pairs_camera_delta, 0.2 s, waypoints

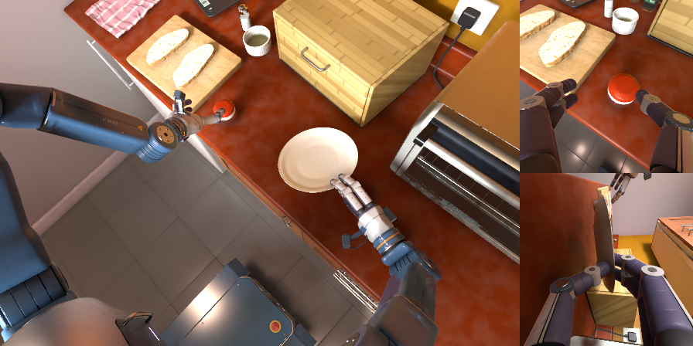R 186 26 741, -49 -71 51, -23 -46 -86, 0, tips 0 -3 142, 12 10 147, -12 10 147. L -155 -177 887, 30 -48 83, 95 19 -23, 82, tips 0 50 146, 12 -49 147, -12 -49 147. Camera 830, -15 -35 -92

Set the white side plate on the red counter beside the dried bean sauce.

R: position x=-31 y=-37 z=+19 rotation rx=+0.4 ry=-0.2 rz=-0.2 thumb thumb_x=+0 thumb_y=+15 thumb_z=-7 index index_x=+0 index_y=-25 index_z=-14 middle middle_x=+0 middle_y=-25 middle_z=-14 | L: position x=+0 y=+0 z=+0 rotation rx=+0.2 ry=+0.5 rz=+0.6 grip=+2 thumb thumb_x=+0 thumb_y=+0 thumb_z=+0 index index_x=+0 index_y=-1 index_z=+0 middle middle_x=+0 middle_y=+0 middle_z=+0
